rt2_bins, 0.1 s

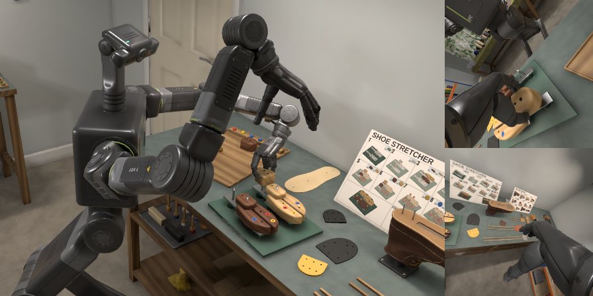R 423 -306 578, 0 0 -100, 100 0 0, 96, tips 15 -12 123, 21 106 124, 4 106 125, -13 107 122, -28 104 102. L 493 223 126, 8 -17 -98, 86 51 -1, 52, tips 14 -12 124, 23 -79 125, 6 -80 126, -10 -43 56, -22 -41 51. Base. Camera 212 -1266 1022, 7 88 -47, 100 -5 6

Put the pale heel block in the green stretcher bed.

0 128 128 128 128 128 128 0 128 128 128 128 128 128 128 128 128 128 128 128 128 128 128 128 128 127 128 128 128 156 128 128 128 128 128 128 128 128 128 128 128 128 128 128 128 128 128 128
